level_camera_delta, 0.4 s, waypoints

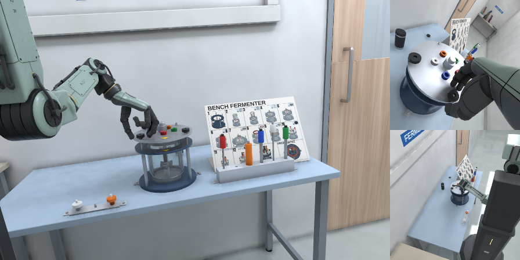R -218 220 885, 0 100 -1, 97 0 26, 43, tips 19 25 149, 31 87 149, 8 87 149, -13 48 80. Base. Camera 439, -2 24 97, 100 8 0

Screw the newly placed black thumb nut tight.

R500501499501437501501t500500500i500500501m499500500r499500500 B500500500
